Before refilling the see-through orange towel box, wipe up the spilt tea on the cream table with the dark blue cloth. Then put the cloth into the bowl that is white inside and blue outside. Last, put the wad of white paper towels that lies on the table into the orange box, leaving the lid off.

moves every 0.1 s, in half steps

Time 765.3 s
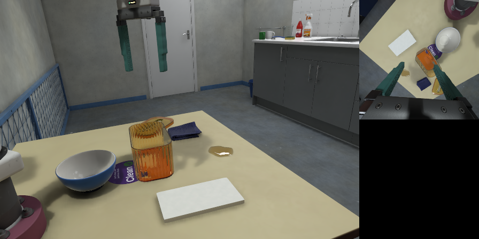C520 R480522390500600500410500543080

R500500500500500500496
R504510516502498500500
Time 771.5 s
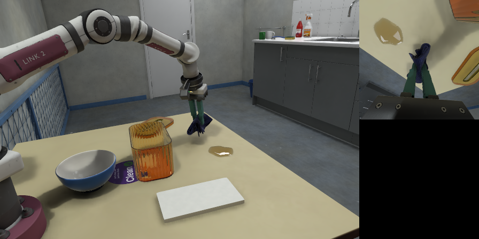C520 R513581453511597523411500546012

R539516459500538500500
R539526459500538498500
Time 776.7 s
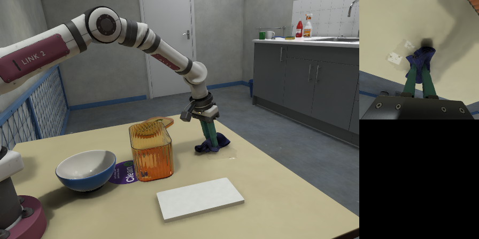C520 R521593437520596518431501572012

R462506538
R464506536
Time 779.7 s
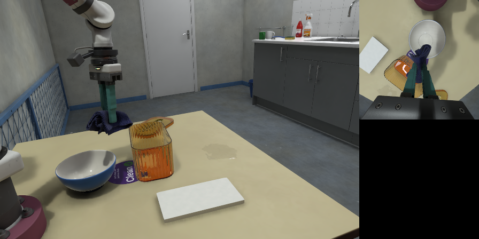C520 R451555403495600493419500559012

hold
R500500500500498500500
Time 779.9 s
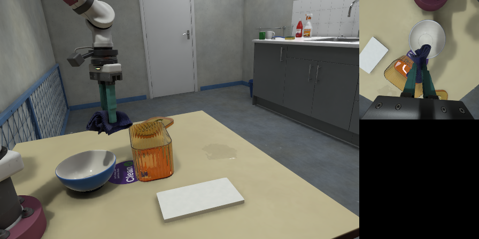C520 R451555403495600493419500559012

R492500494
R472504480
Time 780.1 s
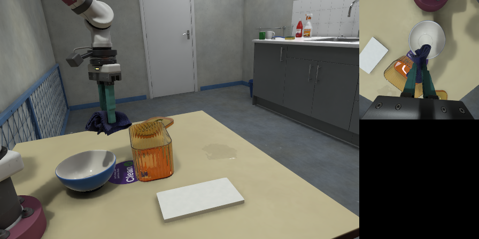C520 R450556402495600493419500559012

R450514465
R435534454
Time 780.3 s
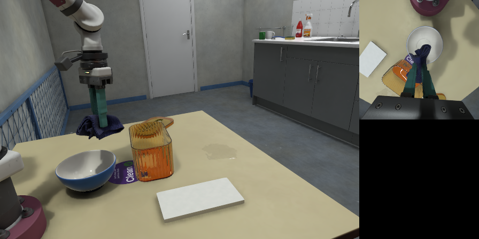C520 R444558398496600493419500559012

R435556454
R452580467
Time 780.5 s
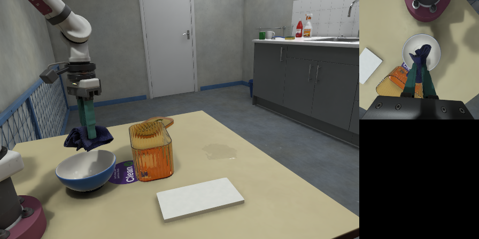C520 R438564393495600493419500559012

R473594482
R490596492
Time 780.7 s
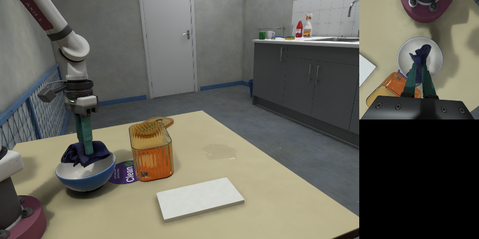C520 R436575392495600492419500559012

R497586497
R500566500
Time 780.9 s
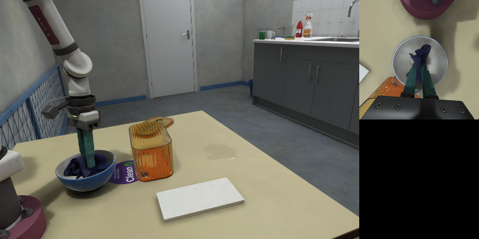C520 R435583392494600492419500559012

R500544500
R500520500
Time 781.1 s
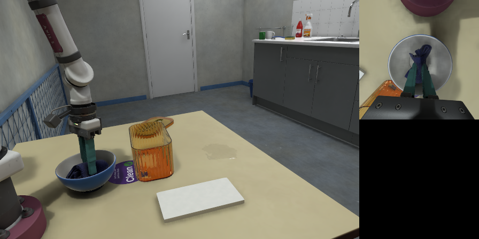C520 R435587392495600493419500559012

R500506500
hold
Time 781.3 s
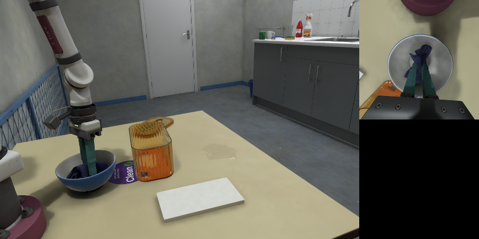C520 R435587392495600493419500559012

hold
R500498500500500500540
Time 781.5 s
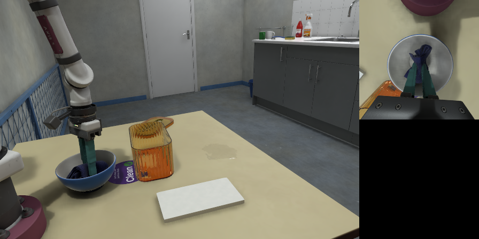C520 R435587392495600493419500559012

R500496500500500500540
R504488499500498500540
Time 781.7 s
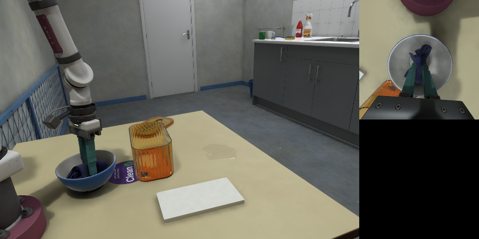C520 R435587392495600493419500559024

R508480498500496500540
R516466496500494500540
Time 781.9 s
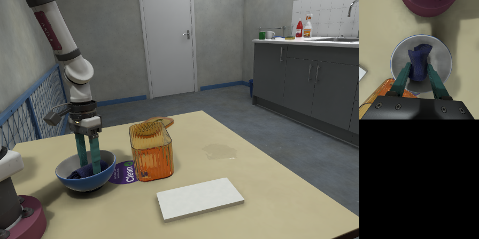C520 R436584392495600493418500558052

R525454492500490500527
R548442486502482500500
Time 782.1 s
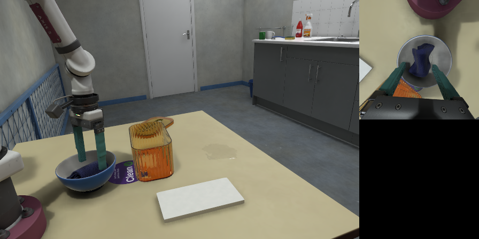C520 R439579390495600493416500554072

R573440480501472498500
R595456474501466498500
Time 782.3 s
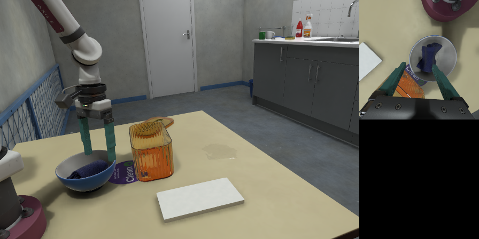C520 R445574389496600494412499548072

R606480469501462498500
R609500467501460498500
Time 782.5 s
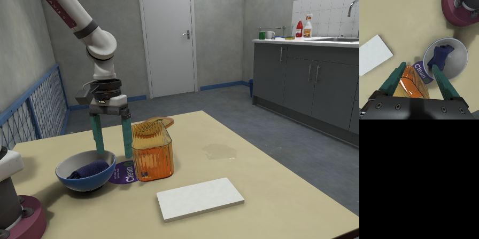C520 R458571385497600495405499533072

R610508468501460498500
R612510468503460497500
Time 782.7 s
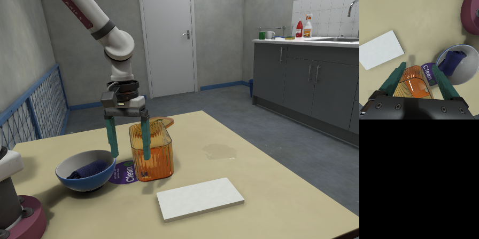C520 R469572382498600496402498519072

R614512468503460495500
R612512468503460495500
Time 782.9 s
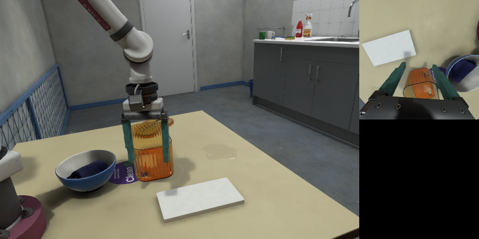C520 R481574378499600497400499505072

R612514468503460497500
R610524468503460497500
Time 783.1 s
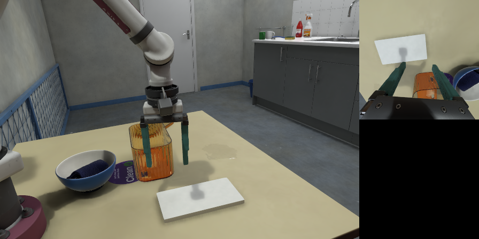C520 R492575375499600499400499491072

R602538470501462498500
R577548477501472498500
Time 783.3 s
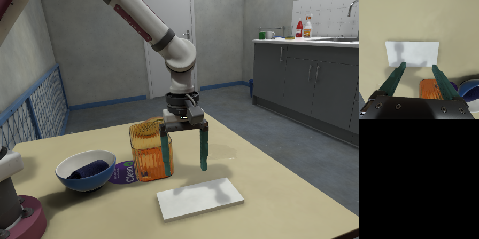C520 R501579372499600499402498479072

R550548485501482498500
R525532494
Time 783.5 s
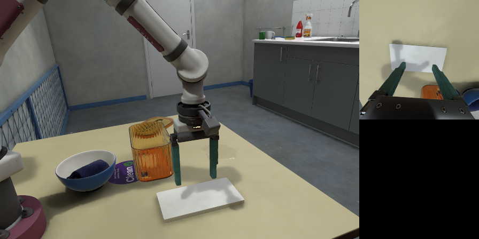C520 R505583371499600500403499474072

R510514498
hold
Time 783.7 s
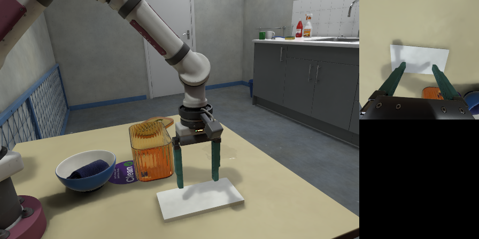C520 R506585371499600500404499473072

hold
R500518500
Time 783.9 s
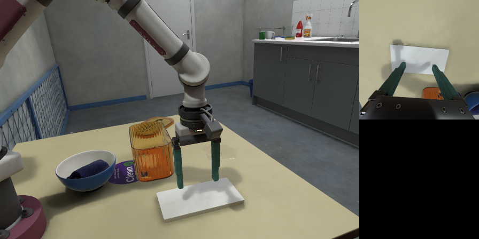C520 R506585371500600500404500473072

R500538500
R500544500
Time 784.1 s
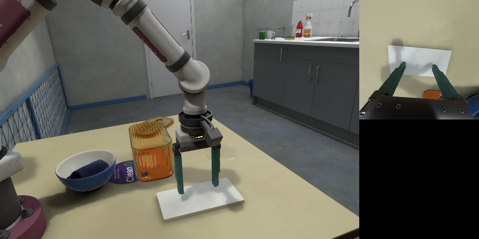C520 R506589371500600500404500474072

R500538500
R500528500
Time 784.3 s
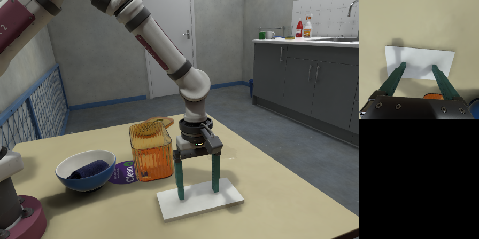C520 R506593371500600500404500473072

R500520500
R500512500
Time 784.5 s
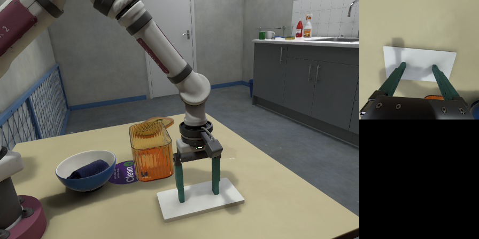C520 R506594371500600500404500473072

hold
hold
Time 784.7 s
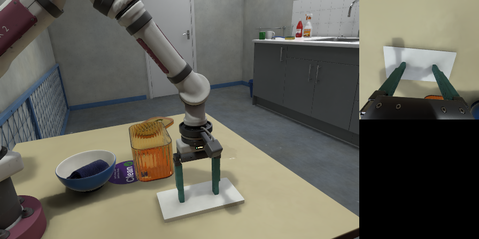C520 R506594371500600500404500473072

R500508500500500500490
R500508500500500500490
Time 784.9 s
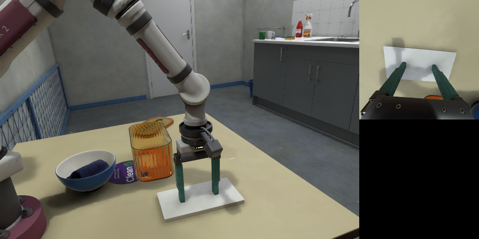C520 R506594371500600500404500473063

R500508500500500500490
R498508500500500500490
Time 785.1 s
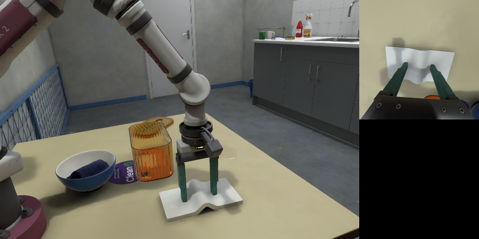C520 R506594371500600500404500473054

R498508499500500500490
R498508499500500500490
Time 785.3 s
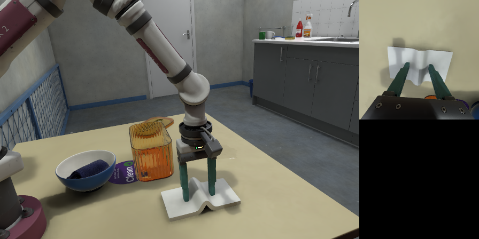C520 R506594371500600500404500473051

R498508499500500500490
R498508500500500500490
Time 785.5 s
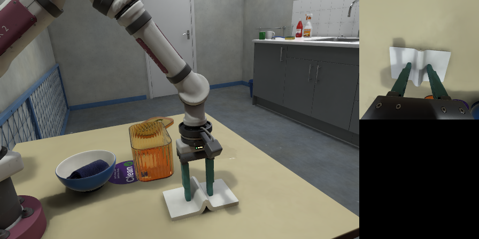C520 R506594371501600500404501473035

R498508500500500502490
R500508500500500502490
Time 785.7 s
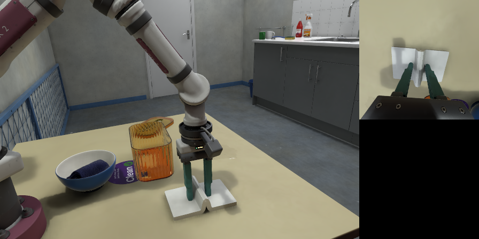C520 R506594371500600500404500473026

R500508500500500500490
R498508499500500500490
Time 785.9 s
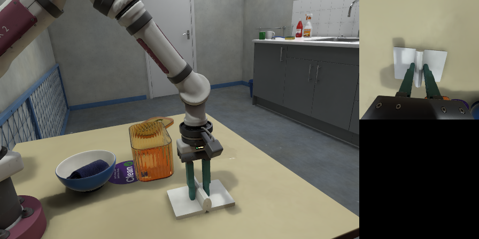C520 R506594371500600500404500473018

R498508499498500500490
R498508499498500500491
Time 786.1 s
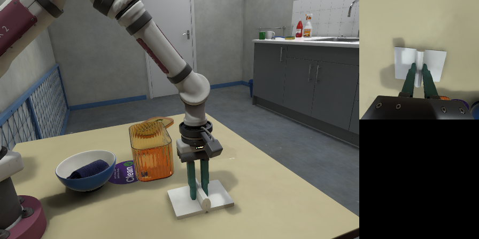C520 R506594371500600500404500473014

R498508500500500500493
hold
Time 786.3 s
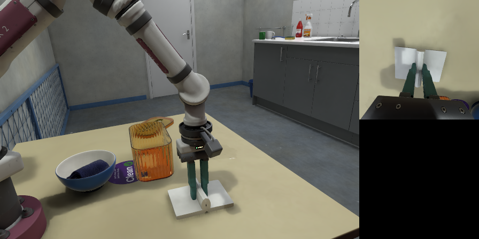C520 R506594371501600500404501474015

R498492499
R498464500
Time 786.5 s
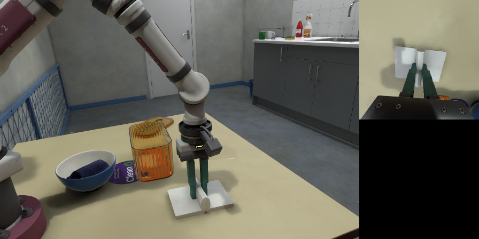C520 R506593371500600500404500474015

R500430500
R500400500
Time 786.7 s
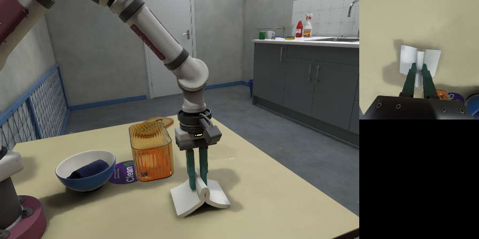C520 R506584371501600500404501474015

R500386500
R499384502499502502500
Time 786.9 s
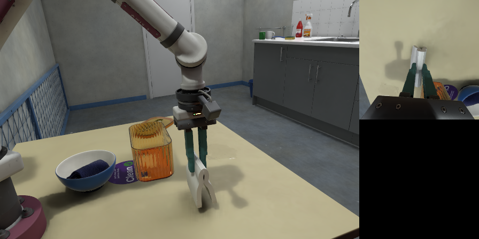C520 R506573371501600500404501474015

R494386510499508502500
R484390520500518502500
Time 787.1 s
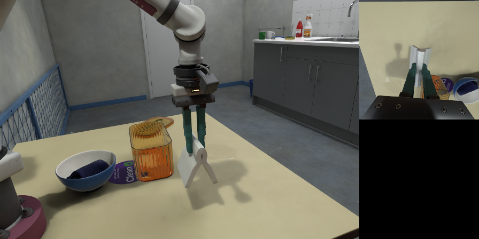C520 R505561372501600500403501477015

R477410531500528502500
R472442536500536502500
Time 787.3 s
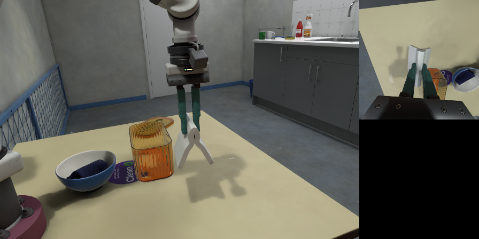C520 R503553375500600500401500487015

R469470541500540502500
R467490543500542500500
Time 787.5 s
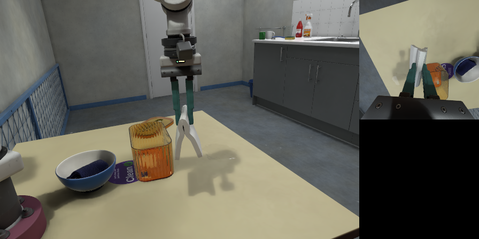C520 R500551378500600500400500498015

R467498543500542500500
R469500541500542502500
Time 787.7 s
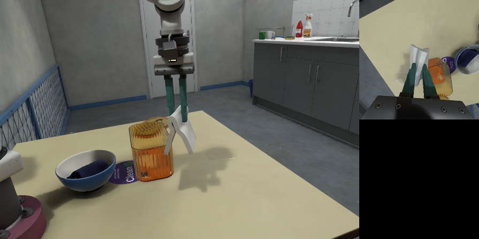C520 R496550384501600499401501516015

R469500541502540501500
R469500541502540501500
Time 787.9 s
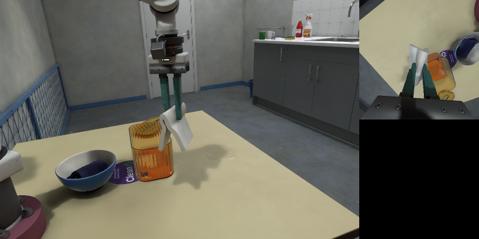C520 R493551388500600500404500529015

R469500543500542500500
R469500543500542500500
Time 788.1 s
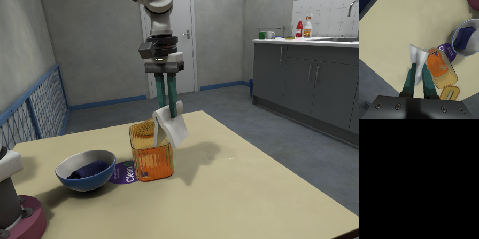C520 R491551391500600499408501539015

R467500543500542500500
R467498541502540501500
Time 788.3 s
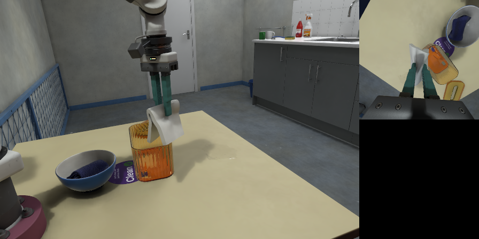C520 R487551397501600499417501555015

R469498541502540501500
R469500541502542501500
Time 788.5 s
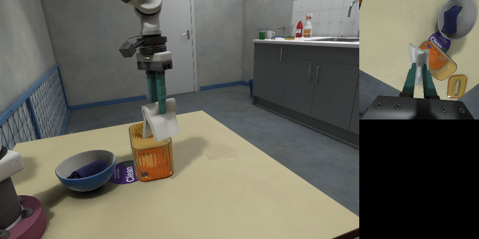C520 R484550401500600500425500566015

R469500541500542500500
R469500543500542500500
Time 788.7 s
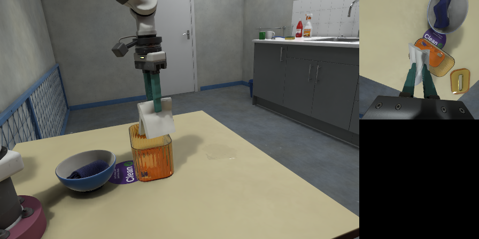C520 R480550405501600499435501576015

R469500543500542502500
R469500541500542502500
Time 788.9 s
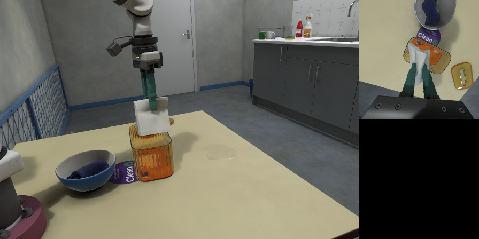C520 R477550410500600499447501585015

R472500538502538500500
R477500531502530500500
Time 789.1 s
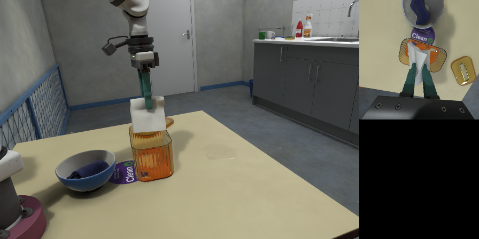C520 R475550413500600499456501590015

R484500520502520501500
R492500510500510502500
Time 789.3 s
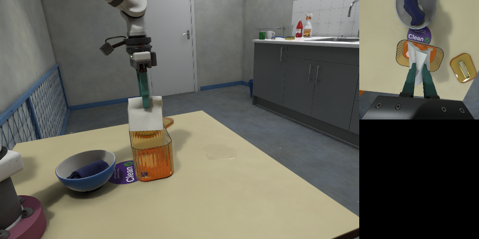C520 R473551415500600500463500593015

hold
R502498500500502500500
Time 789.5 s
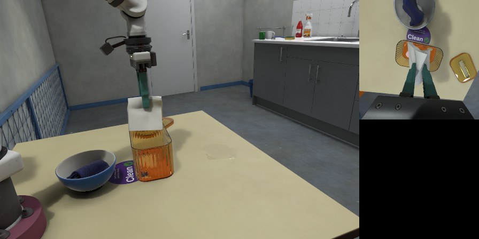C520 R473551416500600500463500593015

hold
R502512500500500500500
